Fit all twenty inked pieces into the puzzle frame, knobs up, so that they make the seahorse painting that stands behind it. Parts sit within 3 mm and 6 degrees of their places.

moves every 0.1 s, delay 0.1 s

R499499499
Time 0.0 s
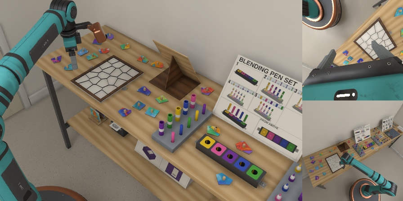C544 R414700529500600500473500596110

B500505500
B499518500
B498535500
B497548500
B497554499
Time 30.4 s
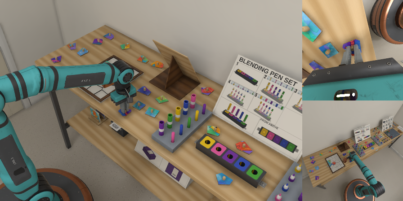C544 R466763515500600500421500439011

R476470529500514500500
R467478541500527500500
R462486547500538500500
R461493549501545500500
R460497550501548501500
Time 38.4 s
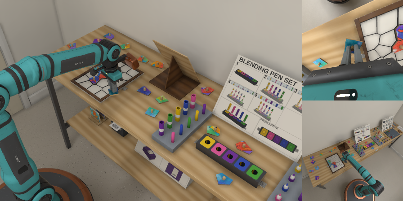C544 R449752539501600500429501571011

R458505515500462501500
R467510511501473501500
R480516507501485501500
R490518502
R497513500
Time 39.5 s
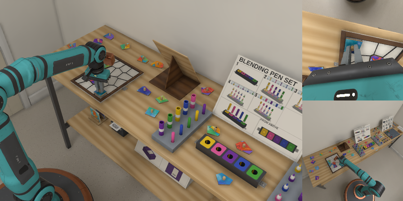C544 R434759545500600500405500530011

R500507499
R499504499
R499502498500500500516
hold
hold
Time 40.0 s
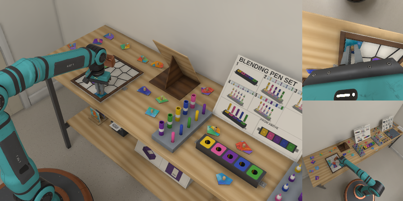C544 R434763545500600500405500530021

hold
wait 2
R499488501
R497478504
R492472518
R486474533500501499500
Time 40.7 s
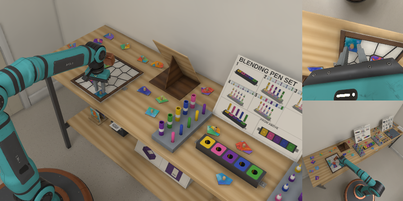C544 R434759546500600500405500530027

R480482549500502500500
R477489556500504500500
R476496559500504500500
R475498559500504500500
R475499559501504500500
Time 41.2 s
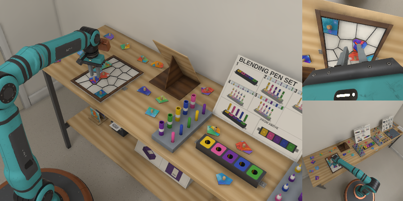C544 R425753569500600499406501534027

R475498558501504500500
R476499559501504500500
R476499559501504500500
R475499559501504501500
R475499558501504501500
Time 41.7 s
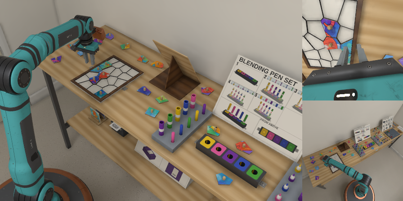C544 R415753596501600500408501540027

R475498559500504500500
R475499559500505500500
R476499559500505500500
R476499558501504500500
R478499554501503500500
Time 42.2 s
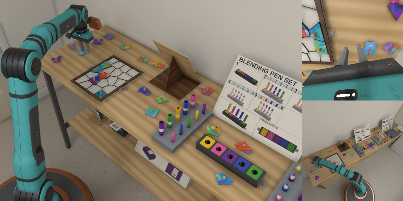C544 R404753623500600499412501547027

R480499547501503500500
R486503533
R491506519
R496505507
hold
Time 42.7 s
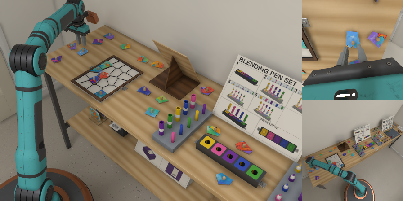C544 R398754640501600500413501549027

hold
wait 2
R500508499
R500518499
R500524499
R500522499
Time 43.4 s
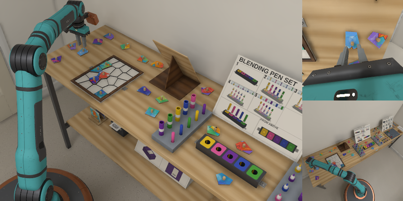C544 R397758641500600500413500549027

R500515498
R499509498
R499503499
hold
hold
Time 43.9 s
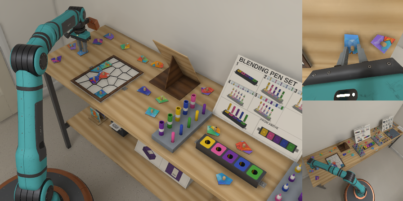C544 R398765640500600500413500549027

R500498499500500500473
hold
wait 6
R499498498
hold
hold
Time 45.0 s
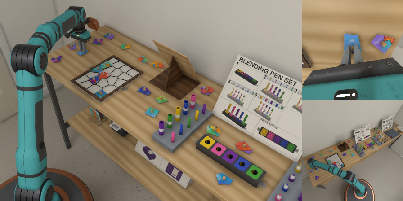C544 R398765640500600500413500549011

hold
R501487498
R504476495
R515467485500495500500
R527469473500489500500
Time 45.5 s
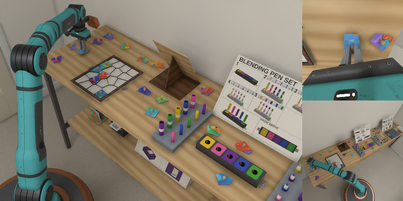C544 R398760640500600500413500549011

R539477462500478500500
R545486457500469500500
R548492454500463500500
R548496454500461500500
R548498453500461500500
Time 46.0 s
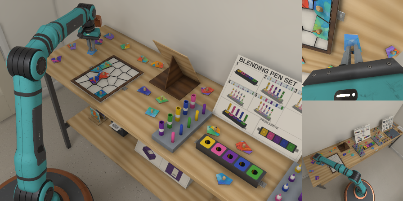C544 R417753622500600500401500510011

R548498454500461499500
R548499454500461499500
R548498454500461499500
R548498453499461500500
R548498453499461500500
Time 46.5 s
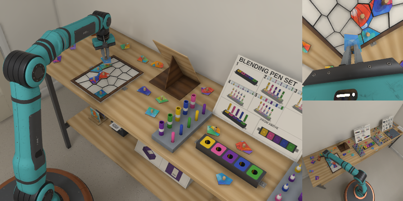C544 R438752602500600501413501451011

R548499454499461500500
R546500456500462499500
R539505463500469499500
R530510471500478499500
R517515484499489500500
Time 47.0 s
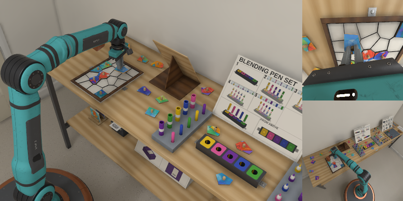C544 R458754583500600501452501412011

R507517492
R501512498
R499505499500500499500
hold
hold
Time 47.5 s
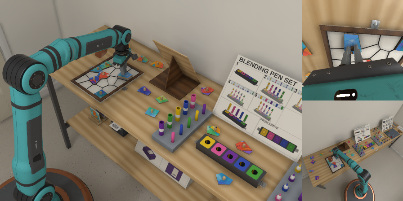C544 R461759580500600500457500410011

hold
R499503499
R500506499
R500508499
R500506499
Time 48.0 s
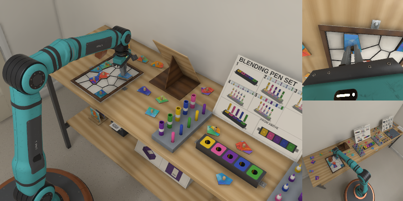C544 R461761580500600500457500410011

R499503499
R499502499500500500516
hold
hold
hold
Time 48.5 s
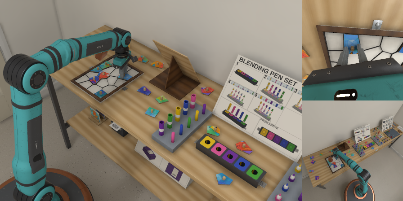C544 R461763580500600500457500410027

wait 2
R500488499
R502479496
R511472488501501500500
R522473477500503500500
R534480468500508500500
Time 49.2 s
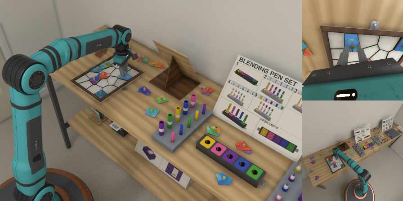C544 R462758579500600500457500410027

R540488462500512500500
R543495459500514500500
R543497459500515500500
R539498462500514499500
R533499467500512499500
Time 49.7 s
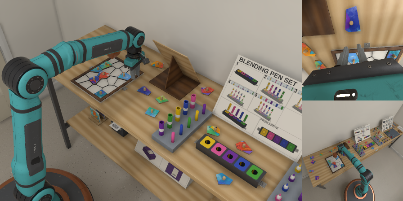C544 R477753565500600500445500417027

R523503477
R513506486
R505506494
R501502497
hold
